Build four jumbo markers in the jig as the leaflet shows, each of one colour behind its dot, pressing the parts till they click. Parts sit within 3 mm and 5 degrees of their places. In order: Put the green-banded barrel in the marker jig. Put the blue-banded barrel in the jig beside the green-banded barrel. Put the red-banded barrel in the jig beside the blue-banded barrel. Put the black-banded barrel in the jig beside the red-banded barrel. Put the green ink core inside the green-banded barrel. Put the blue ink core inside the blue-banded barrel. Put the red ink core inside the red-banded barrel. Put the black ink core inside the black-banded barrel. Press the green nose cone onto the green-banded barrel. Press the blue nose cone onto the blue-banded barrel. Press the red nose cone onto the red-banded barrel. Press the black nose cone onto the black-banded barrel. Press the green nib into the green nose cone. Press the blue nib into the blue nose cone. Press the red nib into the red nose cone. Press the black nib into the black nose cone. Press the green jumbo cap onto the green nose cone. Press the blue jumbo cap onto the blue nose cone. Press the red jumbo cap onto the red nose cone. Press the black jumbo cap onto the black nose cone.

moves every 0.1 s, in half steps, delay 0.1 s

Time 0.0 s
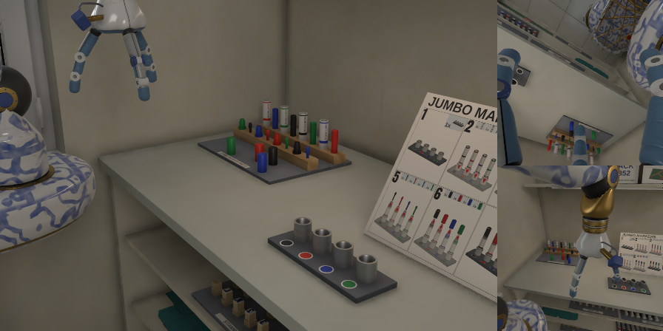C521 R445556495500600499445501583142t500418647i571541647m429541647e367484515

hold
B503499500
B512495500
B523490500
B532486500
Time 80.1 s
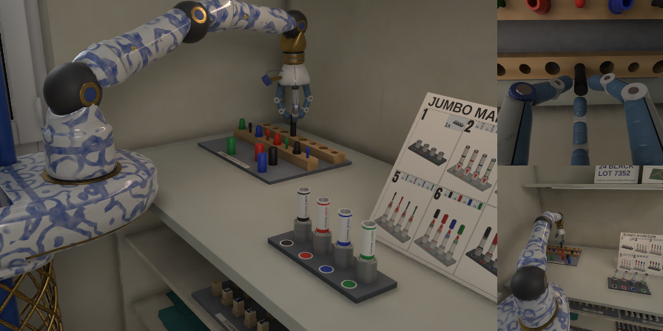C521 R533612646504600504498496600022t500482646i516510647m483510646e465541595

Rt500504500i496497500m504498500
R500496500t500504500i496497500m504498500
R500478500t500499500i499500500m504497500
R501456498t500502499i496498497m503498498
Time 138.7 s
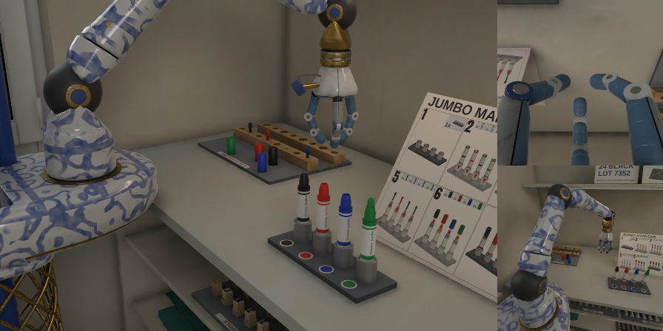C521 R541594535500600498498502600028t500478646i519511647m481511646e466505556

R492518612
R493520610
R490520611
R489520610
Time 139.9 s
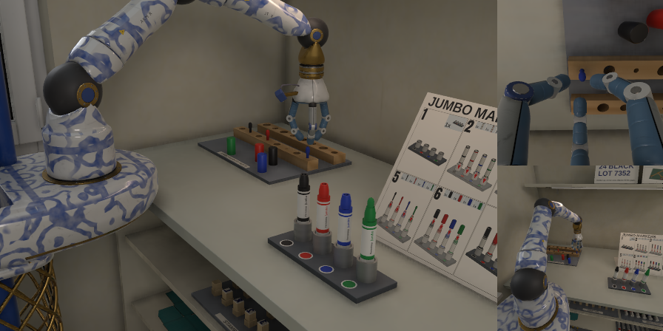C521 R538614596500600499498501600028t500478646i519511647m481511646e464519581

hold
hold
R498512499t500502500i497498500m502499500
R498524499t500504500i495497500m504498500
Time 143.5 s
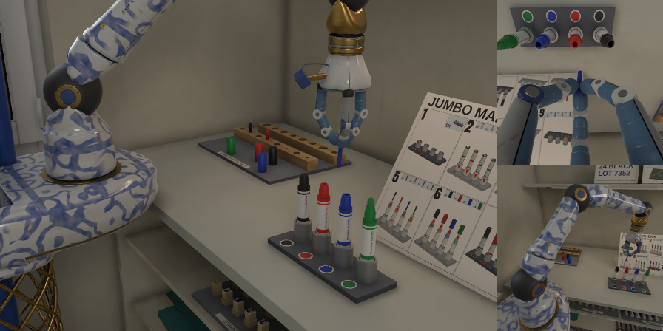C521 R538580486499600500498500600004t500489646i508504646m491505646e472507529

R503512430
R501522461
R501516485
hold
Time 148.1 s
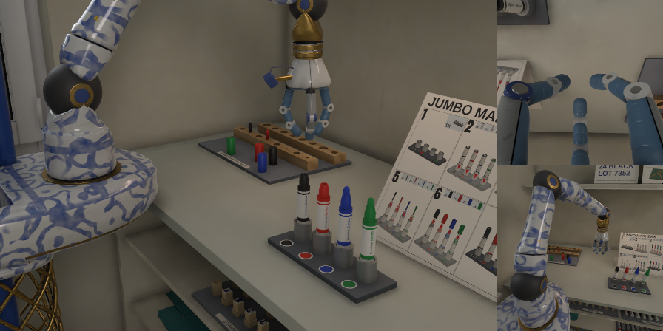C521 R528591540502600497498503600028t500478646i519511646m480511646e452496557

R482516611501500503500
R482516611
R482516611
R480516610504500502500
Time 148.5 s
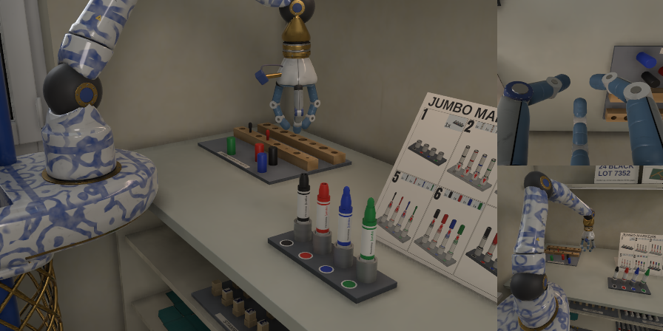C521 R524594564501600498498502600028t500478646i519511646m480511646e449497565

R479516612e490516544
R482516611
R481516613
R482516611502500501500
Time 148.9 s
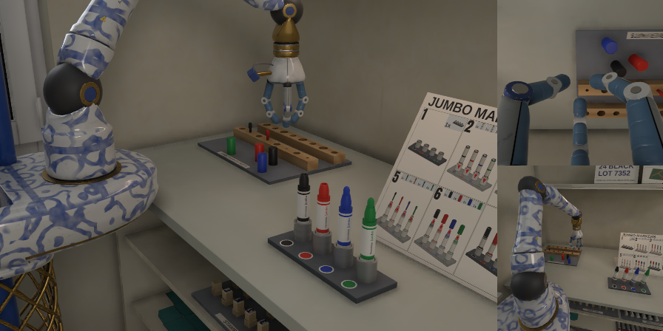C521 R521598588501600499498501600028t500478646i519511646m480511646e447501575

R482516611
R482516611502500501500
R480520610e498540550
R481524608e497546552
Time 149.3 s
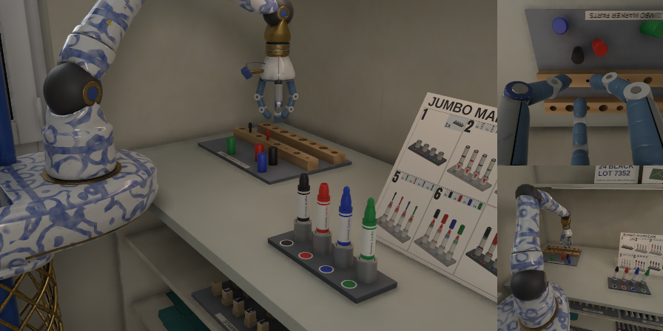C521 R518601609500600499498501600028t500478646i519511646m480511646e447506582

R482536600e503548548
R485544586e506548543
R492546558
R497542530
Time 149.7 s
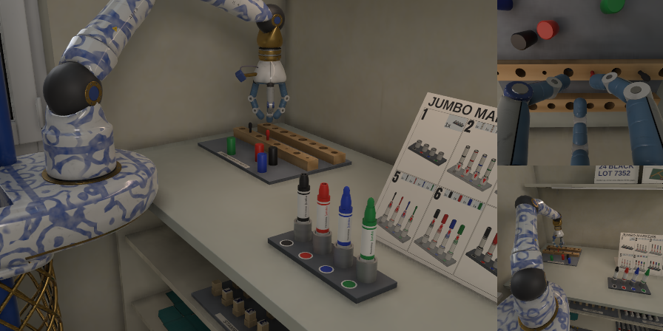C521 R514609632500600499497501600028t500478646i519511646m480511646e448519595

R500524509
R500508500
hold
hold
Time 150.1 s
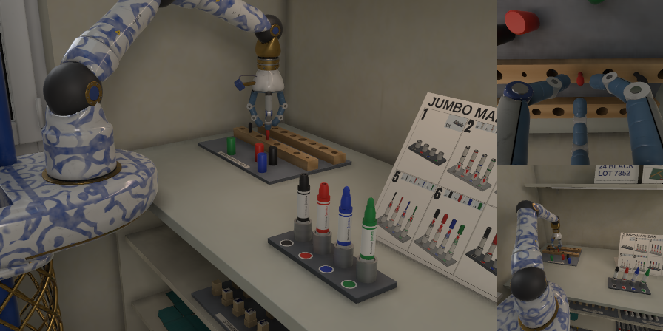C521 R514614635500600500498500600028t500478646i519511646m480511646e448520595

R502512501t500501500i498499500m501499500
R504524502t500504500i496498500m503498500
R504526502
R502520501t500504500i496498500m503498500
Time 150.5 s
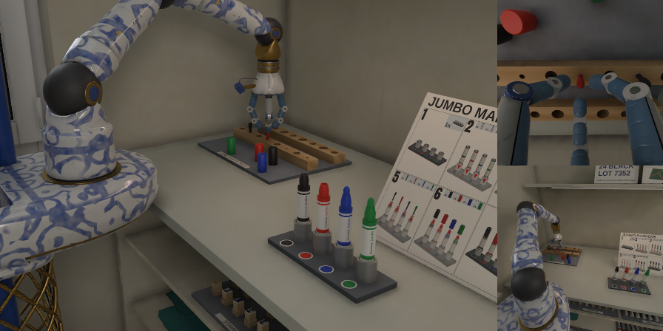C521 R514617635500600500498500600024t500480646i517510647m482510646e449522596

R500512500t500504500i496498500m504498500
Ri496497500
Rt500504501i496497500m504498501
Rt500504501i496497500m504498501
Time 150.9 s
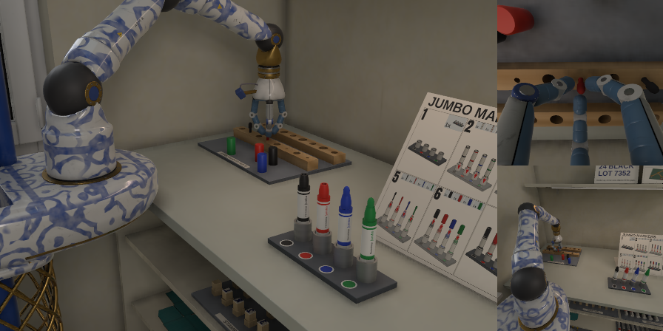C521 R514619635500600500498500600015t500484646i512507647m486508646e450523597

Rt500504500i495498500m504498500
R500496500t500506500i495498500m505497500
R500478500t500502499i498499499m503498499
R499458497t500507496i491494494m511494494
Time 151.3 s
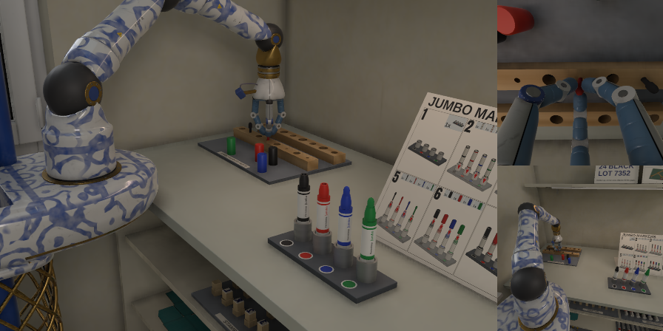C521 R514619635500600500498500600008t500489648i509505648m488507648e449522596

R501436489t500513492i483490487m518489487
R503422475t500517490i478488484m522487484
R507424448i479489485e487454467
R510436420e486448460
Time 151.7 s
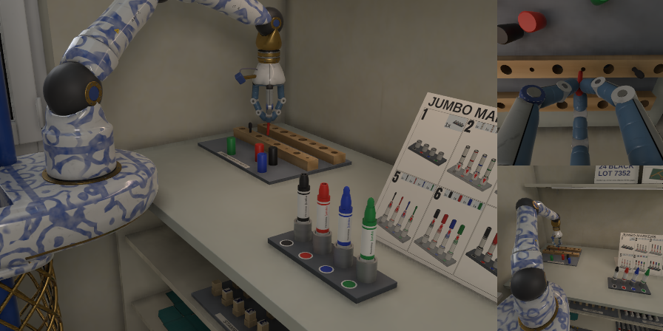C521 R515605631501600500498500600004t500490646i508504646m490506646e447514591

R511450403e491448454
R513464395e495454451
R515472392499500502500e498460450
R516476390e499466451
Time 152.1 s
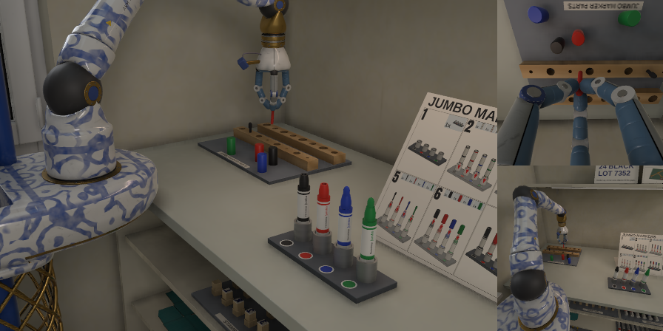C521 R516596613501600501498500600004t500490646i508504646m490506646e445505583

R514478389e501468452
R514478389e500472453
R516478390e502476454
R516478390e503480457
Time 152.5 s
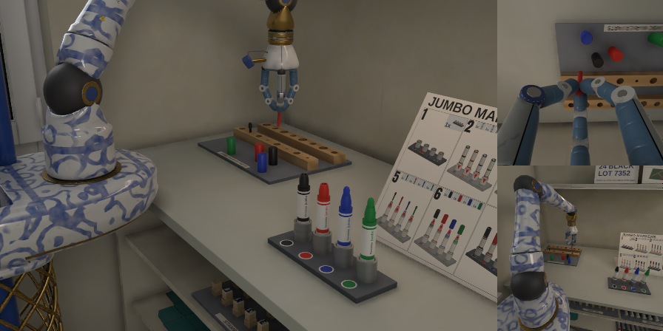C521 R519591590500600501498499600004t500490646i508504646m490506646e445498572

R515478392e503484457
R515476392500500500500e504486460
R516476390
R514478389
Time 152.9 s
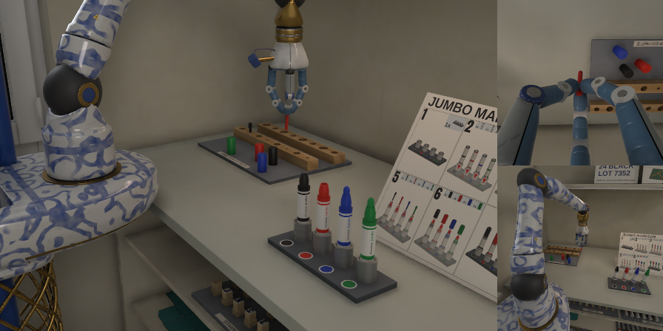C521 R522586566500600501498499600004t500490646i508504646m490506646e445494562

R513478391
R515478392
R515478392
R516478390
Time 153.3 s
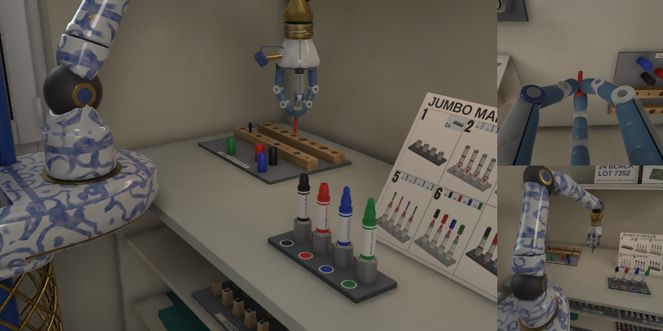C521 R524581543499600501498499600004t500490646i508504646m490506646e448493554

R516478390
R516478390i479490486m520486485e531512473
R513478391e534514472
R513480391
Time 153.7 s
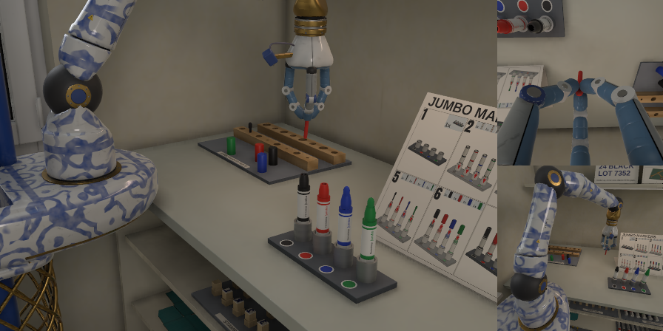C521 R527576516499600501498499600004t500490646i508504646m490506646e456495545

R516488390
R515500392
R513520409
R510538429
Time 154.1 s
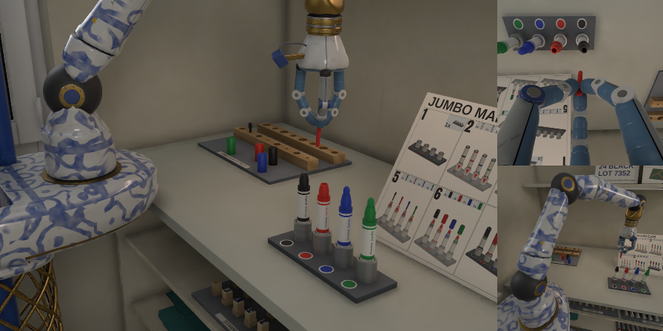C521 R530574493498600501498499600004t500490646i508504646m490506646e464500536

R507546459
R502542481
R500524496
R500508500
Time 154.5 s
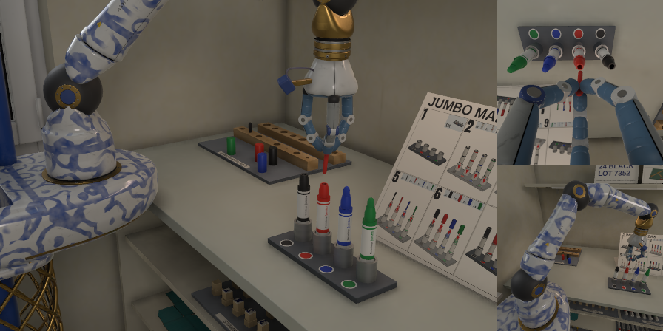C521 R531583485498600500498500600004t500490646i508504646m490506646e468503533

hold
hold
R497502501498500495500
R494506504498500490500
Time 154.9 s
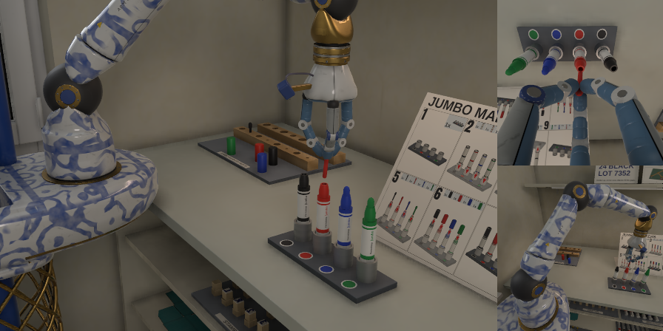C521 R531584485499600500498500600004t500490646i508504646m490506646e467503533

R494506504496500489500
R496506503497500492500
R499506502
R499508502
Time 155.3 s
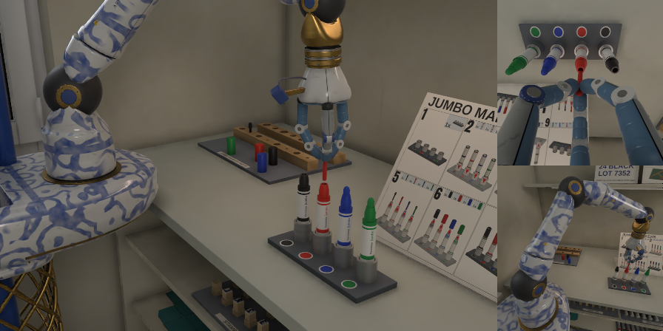C521 R530585485505600498498502600004t500490646i508504646m490506646e464500534

R500508500e505504507
R500510500
R500518500
R501526498
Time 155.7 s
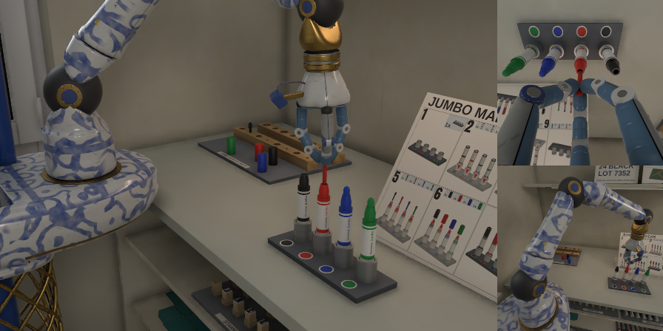C521 R530587486506600498497502600004t500490646i508504646m490506646e465501535

R500534500
R500540500
R500536500
R501526498498500499500
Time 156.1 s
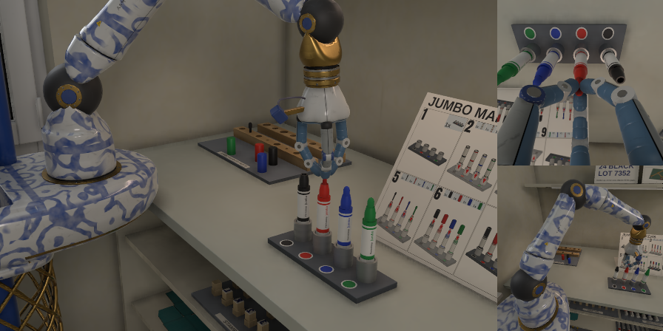C521 R530594485505600498497502600004t500490646i508504646m490506646e467503535

R500518500
R499516502
hold
R502514501
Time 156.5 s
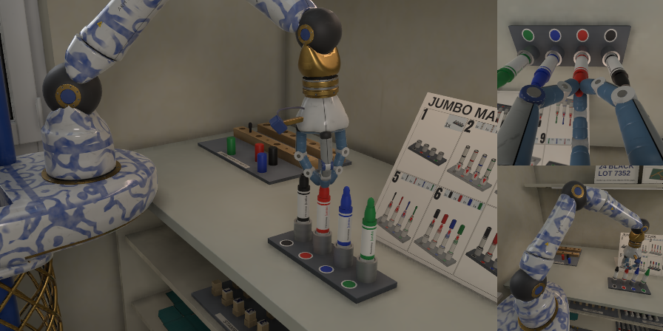C521 R530597485506600497497503600004t500490646i508504645m490506646e468503535

Ri480489486m521488485
hold
hold
hold
R502508501t500511494i486492491m515491491
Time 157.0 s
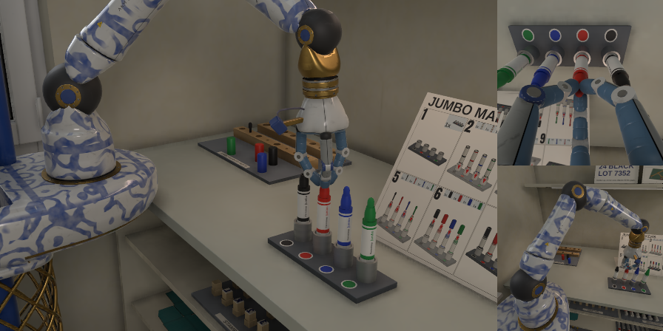C521 R530597485506600497497503600004t500490646i508504645m490506646e468503535

R502504501t500503499i496498498m505497498
R500502500t500499500i500501500m499500500
R499496502t500499500i501501500m499500500
R499478502t500498500m499501500
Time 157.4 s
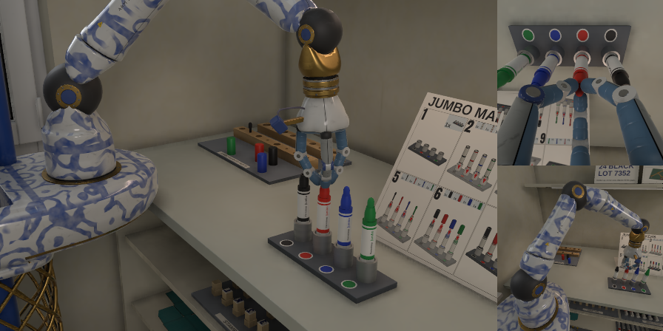C521 R530597485506600497497503600008t500488646i509505646m488507647e468503535

R500458504t500498499i501501499m499501499
R496444522t500494500i506504500m495503500
R492444545t500491500i509506500m492504500
R485458573i508505501m494503501e460474536
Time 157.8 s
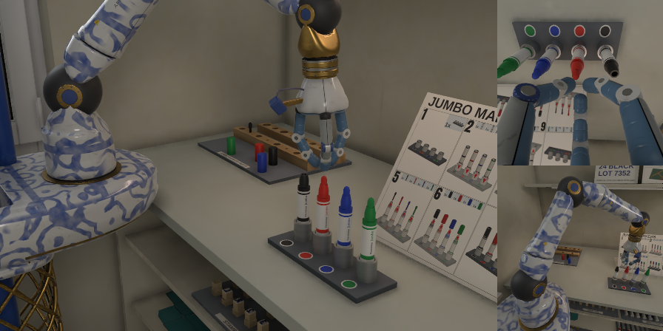C521 R529586490506600497497503600019t500482646i514508646m484510646e462499537

R480478595501500503500e457476543
R479496608e458478542
R481508608m499500500e461480539
R481514608e465486536
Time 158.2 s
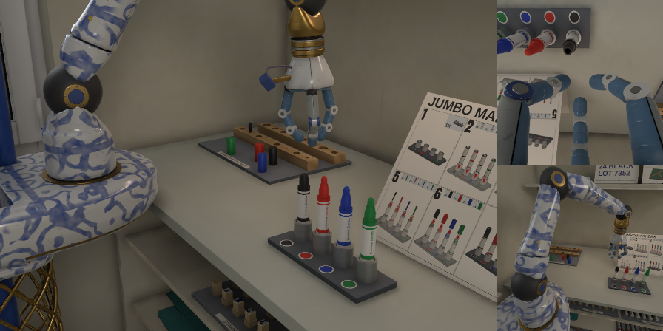C521 R526584509506600497497503600027t500478646i519511646m481511647e455495544

R480514610501500503500
R478514609
R478516609503500504500
R481516608
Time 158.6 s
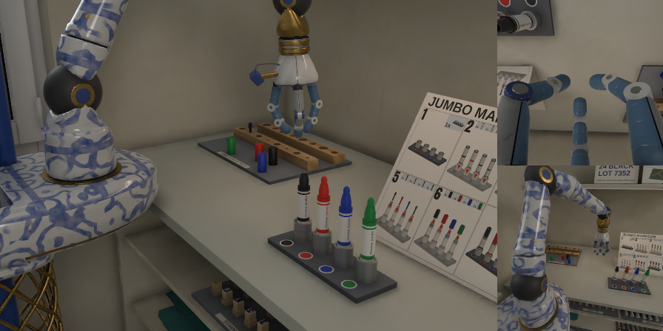C521 R522587532505600497497503600028t500478646i519511646m481511647e447492551

R480516610
R478514609501498503500e484504537
R479514608
R481516608503500504500
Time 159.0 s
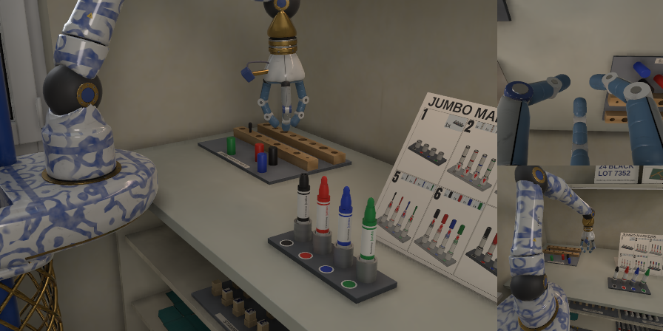C521 R518590556504600498497502600028t500478646i519511646m481511647e443492558

R481516608
R480514610501500503500
R478514609
R479514608502500501500e492520547
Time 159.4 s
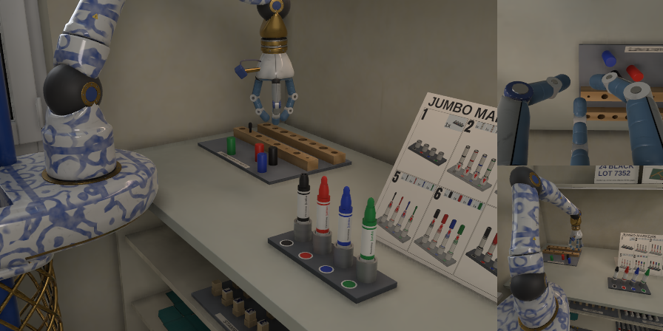C521 R514594583502600498497502600028t500478646i519511646m481511647e441495569

R479516608504500502500
R480516610
R481514608501500503500
R481514608
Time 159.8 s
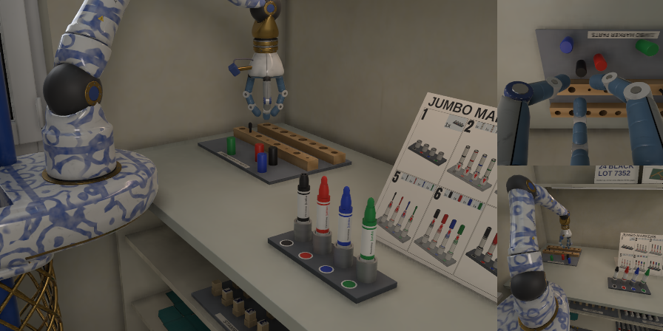C521 R510597606501600499497501600028t500478646i519511646m481511647e440501579

R481516608
R479516608e498540550
R479516608e497544552
R481518608502500501500e502550550
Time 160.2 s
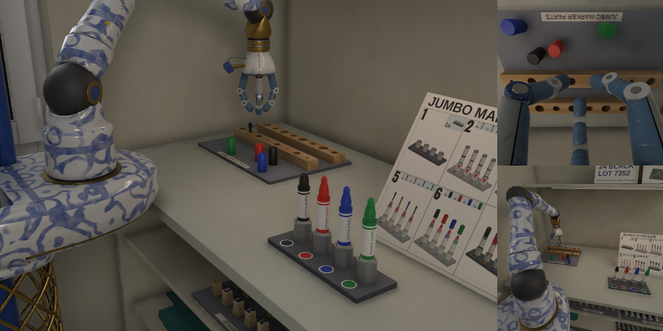C521 R506601627500600499497501600028t500478646i519511646m481511647e440507587

R481524607e508556548
R484536597e509560545
R486544584e509562540
R491544556
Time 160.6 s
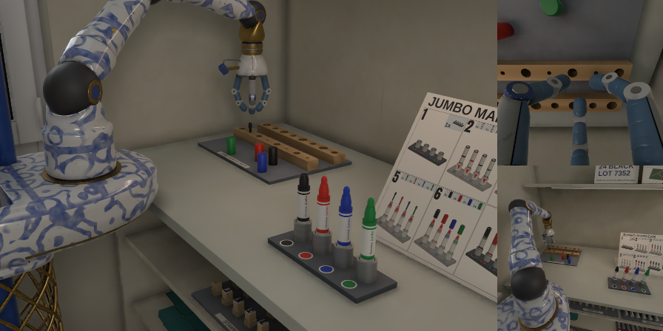C521 R502608650500600499498501600028t500478646i519511646m481511647e442523600

R496540527
R500524509
hold
hold
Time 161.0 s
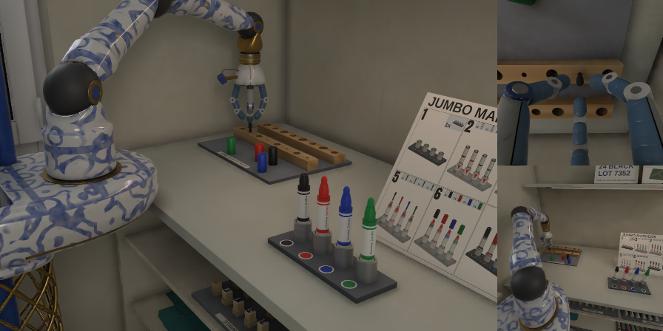C521 R502614654500600499497501600028t500478646i519511646m481511647e443527603

hold
hold
R503512499t500502501i498499501m503499500
R504524500t500504501i496498501m505497500
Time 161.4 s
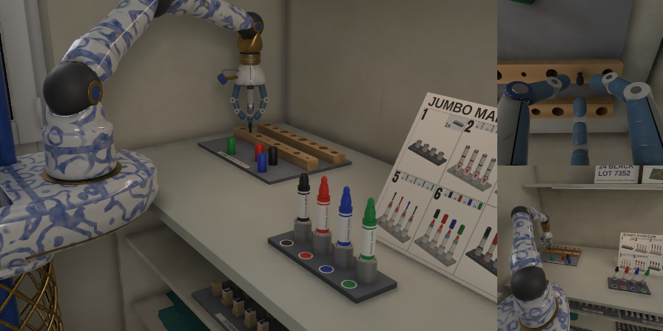C521 R502615654500600500497500600027t500478646i519511647m481511647e444527603

R502528501t500504500i496497500
R500520500t500506500i494497500m505497500
R500510500t500506500i494497500m505497500
Rt500505500i495497500m505497500
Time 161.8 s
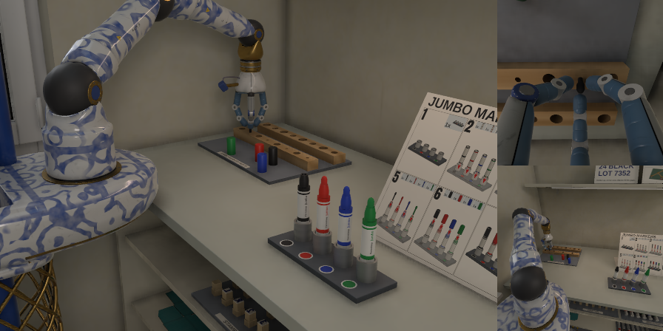C521 R502619654500600500497500600016t500484647i514508647m486508647e444529603

Rt500505500i494497500m505497500
Rt500505500i494497500m505497500
Rt500503498i495497497m505497497
R500498500t500509494i487492491m513493491
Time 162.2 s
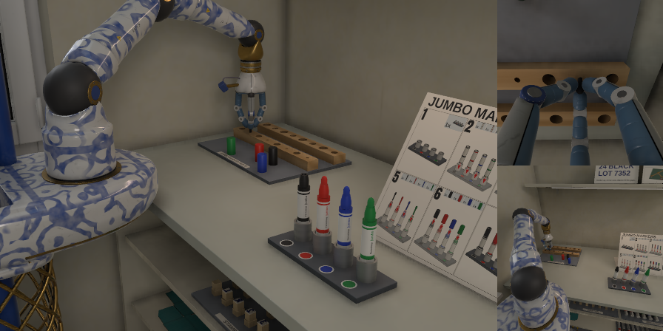C521 R502619654500600500497500600007t500488648i510506649m490506648e444529603

R500480500t500515491i480488485m520489485
R500456496t500517490i478488484m521488485
R502434487
R504422473i479488485
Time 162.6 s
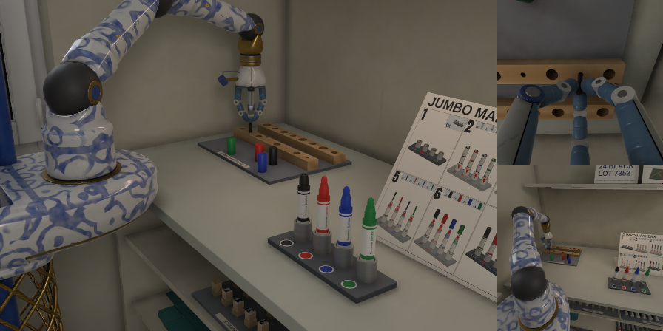C521 R502613654500600500497500600005t500489646i508505647m491505646e444527602

R508426446t500516491
R513440419e483436458
R515456401e483436452
R517468392e488440447
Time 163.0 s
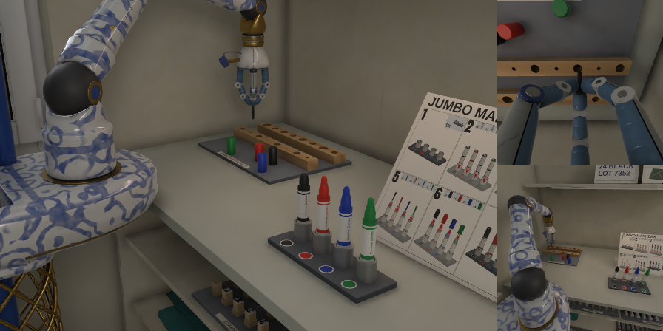C521 R505598638501600500497500600004t500489646i508505647m491505646e440512592

R517476388499500502500e492448447
R517480388e494454448
R517482388e497458447
R518482386e499464448
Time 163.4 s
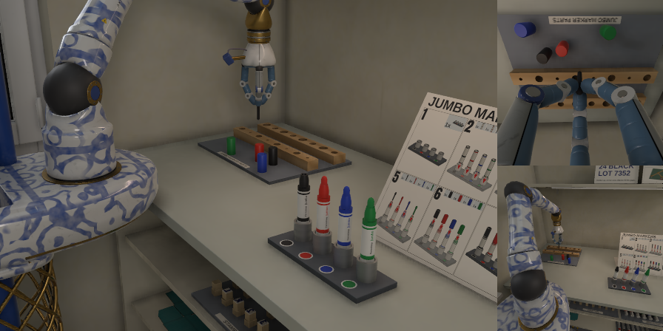C521 R508593614500600501498499600004t500489646i508505647m491505646e439501581

R518482386e499468448
R518482386e500472449
R519482387e501474452
R518482389e502478454
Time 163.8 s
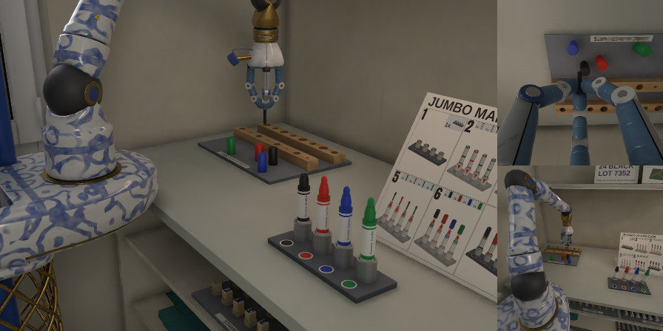C521 R511590593500600501497499600004t500489646i508505647m491505646e439496572

R518482389500500500500e503482457
R517482388
R517482388
R517482388
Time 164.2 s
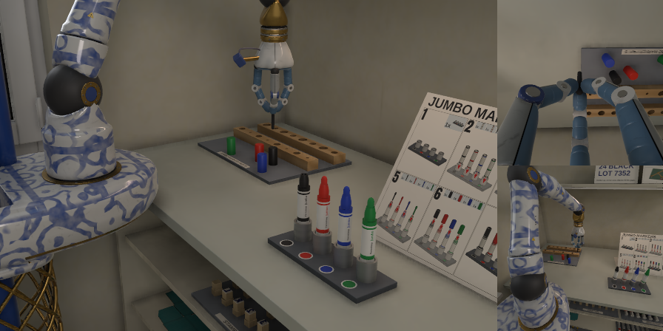C521 R514586569500600501497499600004t500489646i508505647m491505646e439491562

R518480389
R518482389
R518482389
R518482389
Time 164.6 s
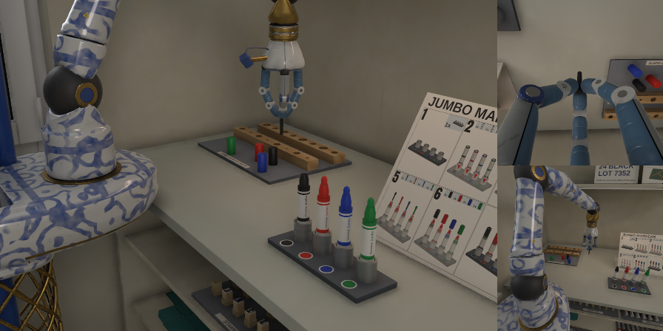C521 R517582545499600501497499600004t500489646i508505647m491505646e441490554

R517482388e526506479
R517482388e529510481
R518484391e536512477
R518490389e540516473
